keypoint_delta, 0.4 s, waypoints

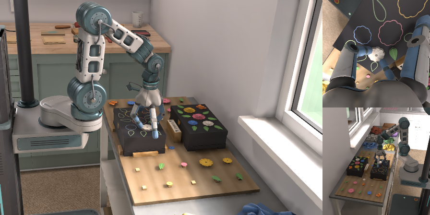R -3 721 1411, 0 100 0, 96 0 27, 34, tips 0 -27 157, 119 0 142, 0 26 156, -120 0 142. Base. Camera 837, 3 42 91, 100 -7 0

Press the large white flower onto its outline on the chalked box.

R500501500482499495518499505t500492501i504500496m500510502r496500497 B500500500
